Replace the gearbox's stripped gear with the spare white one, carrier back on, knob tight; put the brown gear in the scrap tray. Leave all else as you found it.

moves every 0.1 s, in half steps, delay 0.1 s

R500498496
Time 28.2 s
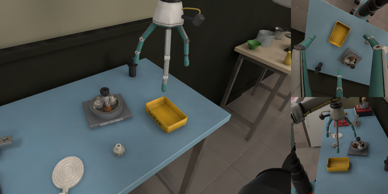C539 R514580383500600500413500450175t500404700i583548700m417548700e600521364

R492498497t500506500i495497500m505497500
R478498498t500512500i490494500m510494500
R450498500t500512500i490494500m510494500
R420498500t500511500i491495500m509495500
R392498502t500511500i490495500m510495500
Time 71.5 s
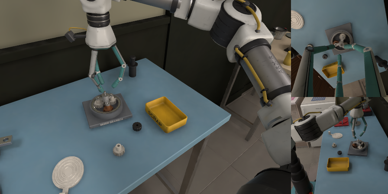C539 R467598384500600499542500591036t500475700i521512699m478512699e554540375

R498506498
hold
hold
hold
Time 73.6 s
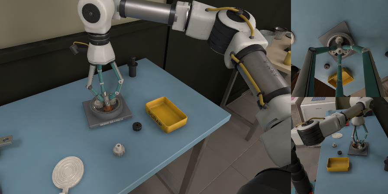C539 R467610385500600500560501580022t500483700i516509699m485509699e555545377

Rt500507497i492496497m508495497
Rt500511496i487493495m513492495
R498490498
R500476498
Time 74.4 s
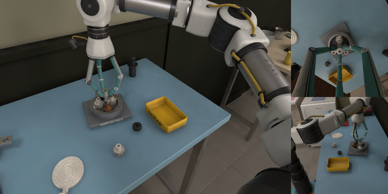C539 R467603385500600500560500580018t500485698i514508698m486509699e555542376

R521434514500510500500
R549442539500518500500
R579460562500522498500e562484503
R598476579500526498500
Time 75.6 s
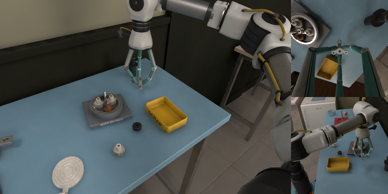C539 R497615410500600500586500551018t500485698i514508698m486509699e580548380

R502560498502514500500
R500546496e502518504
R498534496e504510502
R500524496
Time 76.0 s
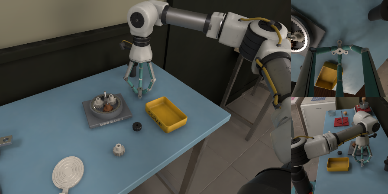C539 R497623410500600500588500547018t500485698i514508698m486509699e581552380

hold
R500506496t500509498m513491495
hold
hold
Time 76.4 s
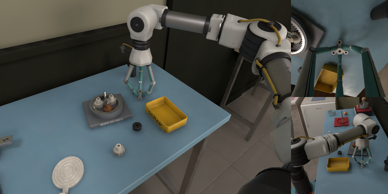C539 R497624410500600500588500547018t500485699i514508698m486508699e581552380

Rt500510497i487493495m514490495
Rt500512496i485492494m516489494
Rt500509497i488494496m512491495
R500498498t500503499i496498499m504497499
R500496498t500499500i501500500m500501500
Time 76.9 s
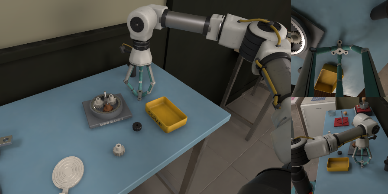C539 R497624410500600500588500547019t500485699i514508698m486508699e581552380

Rt500499500m499501500
R500492498t500498500i502501500m499501500
R500480496t500498500i502501500m498501500
R500464496t500496500i503502500m497502500
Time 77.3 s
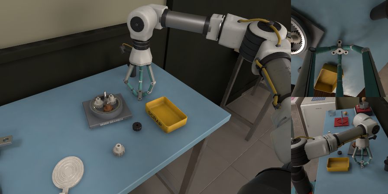C539 R497624410500600500588500547024t500482699i516509699m484510699e581552380

R498436496500504500500t500496500m497501500
R495408492500510500500t500497500
R485384481500518500500t500498500i501501500
R471374466500526500500
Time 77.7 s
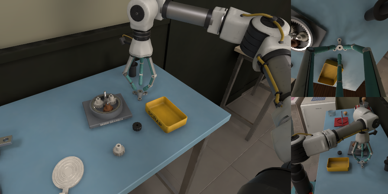C539 R496609409500600500591500542031t500478699i519511699m481511699e580547379

R450386442500530500500t500504499i495497499m506497499
R430408419500534500500t500501501i500500501m500500501
R414442400500534500500t500503500i496497499m505497499e437458485
R406472391500534500500t500498501i503501501m497501501
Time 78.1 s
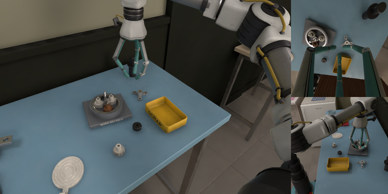C539 R486596399500600500596500526026t500480699i517510699m484510699e571538377

R408496390500532500500
R414512398500532500500
R432524419500534500500m499501500
R454530443500534500500
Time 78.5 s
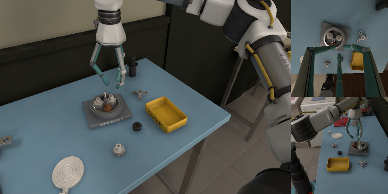C539 R472596382500600500600500508030t500478700i519511699m481510700e560535375

R476528468498534500500
R489518485498532502500
hold
R500502496500512502500
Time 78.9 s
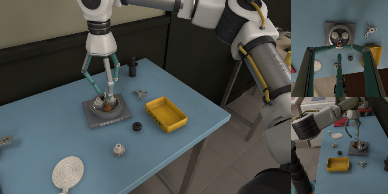C539 R469600379500600500599500490030t500478700i519511699m481511700e558536375

hold
hold
hold
R498502496
R498508496
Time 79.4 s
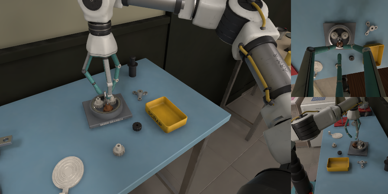C539 R469601379500600500599500489030t500478700i519511699m481511700e558536375

R500520496
R500532496
R500542498
R500548498
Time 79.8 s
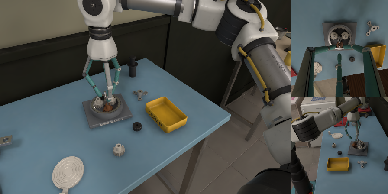C539 R469605379500600500599500489030t500478700i519511699m481511700e558539376

R500548498
R500544496
R500534496
R500524496t500503500i498499500m503498500e498506502
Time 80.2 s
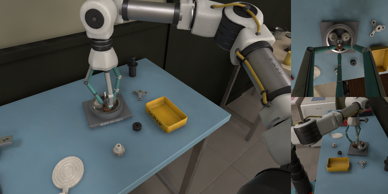C539 R469613379500600500599500489030t500478700i519511699m481511700e558542377

R500514498t500505500i496498500m505497500e498500500
Rt500506500i496498500
Rt500505500i496498500m505497500
Rt500504500i496498500
